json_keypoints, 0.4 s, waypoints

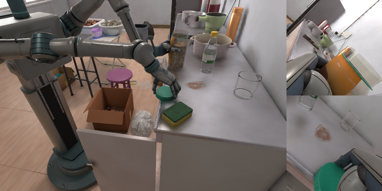R 675 192 876, -1 0 -100, 91 42 -1, 79, tips 16 1 123, 21 95 122, 4 93 123, -13 89 120, -28 88 105. L 605 481 980, 93 38 -1, 38 -93 -1, 81, tips 15 6 122, 21 -93 122, 4 -87 123, -12 -99 121, -28 -101 99. Camera 940 -356 1317, -46 65 -60, 83 56 -3
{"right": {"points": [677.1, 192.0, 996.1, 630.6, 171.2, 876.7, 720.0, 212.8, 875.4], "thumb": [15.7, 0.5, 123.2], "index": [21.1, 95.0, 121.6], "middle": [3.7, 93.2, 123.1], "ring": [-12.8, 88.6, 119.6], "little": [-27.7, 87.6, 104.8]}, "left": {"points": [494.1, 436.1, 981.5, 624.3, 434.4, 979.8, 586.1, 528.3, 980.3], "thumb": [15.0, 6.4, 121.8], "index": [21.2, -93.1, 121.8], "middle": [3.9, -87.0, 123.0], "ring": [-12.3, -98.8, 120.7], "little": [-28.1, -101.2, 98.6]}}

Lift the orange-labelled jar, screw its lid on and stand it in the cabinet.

{"right": {"points": [677.0, 192.5, 1018.6, 637.4, 174.2, 899.2, 713.3, 209.7, 898.0], "thumb": [17.7, 53.4, 108.2], "index": [20.0, 65.0, 123.1], "middle": [4.5, 73.6, 120.9], "ring": [-11.9, 82.2, 119.6], "little": [-27.6, 87.7, 105.3]}, "left": {"points": [494.4, 436.6, 1005.2, 622.0, 441.3, 1003.2, 589.1, 522.2, 1003.5], "thumb": [16.1, -35.8, 120.8], "index": [20.9, -76.9, 123.8], "middle": [4.8, -69.8, 119.8], "ring": [-12.3, -96.7, 120.7], "little": [-28.1, -100.2, 99.6]}}
